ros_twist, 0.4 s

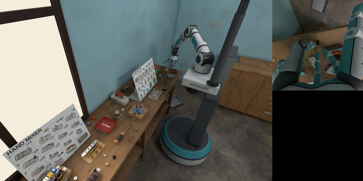R 463 -476 57, 0 1 -100, -43 90 1, 25, tips 0 -20 147, 111 -36 131, 12 16 147, -12 17 147, -113 -37 129. Base. Camera -33 1290 958, 41 -69 -60, -85 -52 2

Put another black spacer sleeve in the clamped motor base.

twist: {linear: {x: -0.001, y: -0.001, z: -0.064}, angular: {x: 0.00, y: 0.00, z: 0.00}}
gripper: {position: 0.025}
thumb: {thumb_x: 0.000, thumb_y: 0.000, thumb_z: 0.000}
index: {index_x: 0.000, index_y: 0.000, index_z: 0.000}
middle: {middle_x: 0.000, middle_y: 0.000, middle_z: 0.000}
ring: {ring_x: 0.000, ring_y: 0.000, ring_z: 0.000}
little: {little_x: 0.000, little_y: 0.000, little_z: 0.000}
cmd_vel: {linear: {x: 0.000, y: 0.000}, angular: {z: 0.000}}
